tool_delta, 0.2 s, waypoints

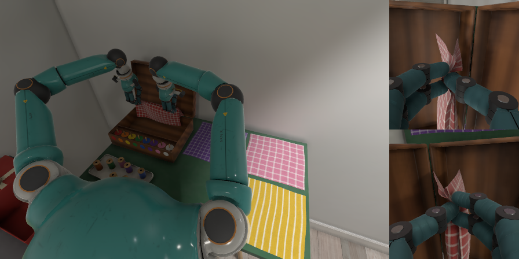R -113 532 724, 10 97 24, -37 26 -89, 0, tips 0 -4 143, 12 6 146, -12 3 144. L -287 527 796, 9 97 24, 37 -26 89, 0, tips 0 -2 143, 12 -13 145, -12 -13 145. Base. Camera 1479, -2 68 74, 100 3 0

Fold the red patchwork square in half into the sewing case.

R500483534498500500500t500520488i500481491m500485492 L499517536501500500500t500479486i500517493m500520491 B500500500
